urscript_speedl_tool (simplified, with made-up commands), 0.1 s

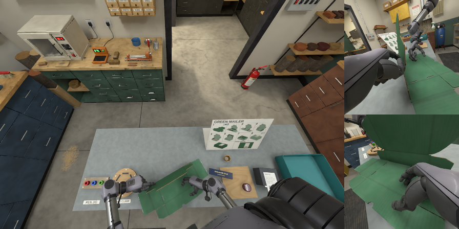R 104 948 -93, -47 74 -48, -67 6 74, 59, tips 15 9 124, 24 84 125, 5 84 125, -11 40 66, -27 37 60. L -164 875 -75, 51 84 -17, -78 37 -50, 0, tips 33 -78 94, 26 -107 122, 5 -40 64, -11 -38 58, -27 -36 54. Base. Camera 973, 0 89 46, 100 0 0

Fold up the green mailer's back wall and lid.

right: speedl(in_tool([0.000, 0.000, 0.000, 0.00, 0.00, 0.00]), a=5)
right: rq_move(70)
right: set_thumb([0.000, 0.000, 0.000])
right: set_index([0.000, 0.000, 0.000])
right: set_middle([0.000, 0.000, 0.000])
right: set_ring([0.000, 0.000, 0.000])
right: set_little([0.000, 0.000, 0.000])
left: speedl(in_tool([0.019, 0.029, 0.119, 0.00, 0.00, 0.00]), a=5)
left: rq_move(255)
left: set_thumb([0.000, 0.000, 0.000])
left: set_index([0.000, 0.000, 0.000])
left: set_middle([0.000, 0.000, 0.000])
left: set_ring([0.000, 0.000, 0.000])
left: set_little([0.000, 0.000, 0.000])
set_base([0.000, 0.000, 0.00])
